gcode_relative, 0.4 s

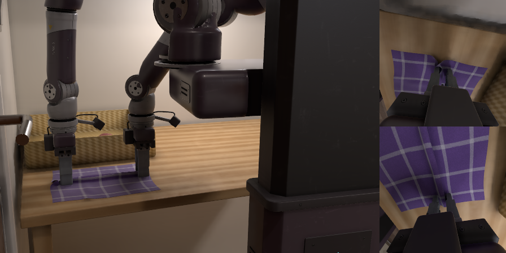R 307 252 13, 0 0 -100, 100 8 0, 20. L 290 445 13, 1 1 -100, 100 8 1, 19. Base. Camera -738 386 379, 94 -24 -23, -24 -97 1

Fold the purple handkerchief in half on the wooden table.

T1 G91 G1 X2.5 Y-0.1 Z0.0 A-0.1 B0.2 C0.0 S5.2
T2 G91 G1 X2.4 Y0.2 Z-0.1 A0.0 B0.0 C0.0 S5.4
